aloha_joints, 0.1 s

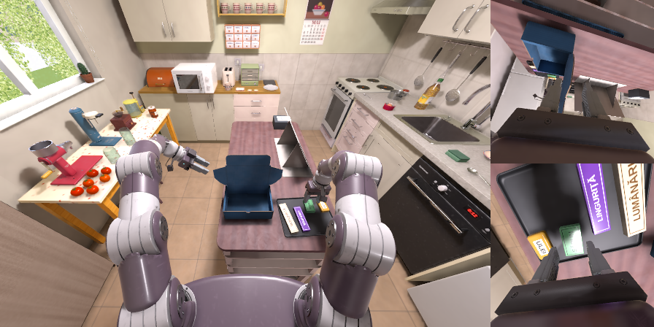R joints 19 37 28 75 1 41 -19, 494 -338 949, 0 1 -100, 1 100 1, 53. L joints 17 48 13 56 -134 -80 62, 582 186 1092, 6 -73 -68, 100 8 -1, 40. Torso joints 766. Base. Camera 27 -1 1647, 72 0 -69, -1 -100 0
[0.305, 0.844, 0.235, 0.971, -2.333, -1.398, 1.076, 0.43, 0.335, 0.638, 0.484, 1.300, 0.009, 0.721, -0.331, 0.57, 0.766, 0.000, 0.000, 0.000]

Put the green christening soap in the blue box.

[0.305, 0.843, 0.235, 0.971, -2.333, -1.398, 1.076, 0.43, 0.340, 0.663, 0.512, 1.307, 0.009, 0.659, -0.335, 0.57, 0.767, 0.000, 0.000, 0.000]
